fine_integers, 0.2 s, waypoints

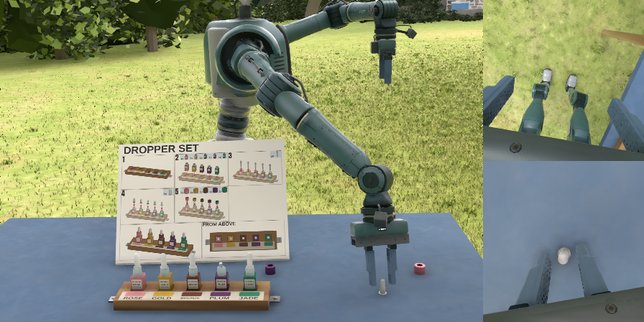R 353 -729 33, 5 -25 -97, -99 -17 0, 30. L 461 62 350, 0 0 -100, 0 -100 0, 110. Base. Camera 187 -1943 612, -9 96 -25, 100 8 -4
35293,-72880,3333,22648,-19081,2991,3018,46069,6174,35028,31413,13,2,11000,0,0,0

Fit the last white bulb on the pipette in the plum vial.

35350,-72798,2332,22518,-19208,3033,3018,46074,6166,35004,31413,13,3,11000,-39,1,0
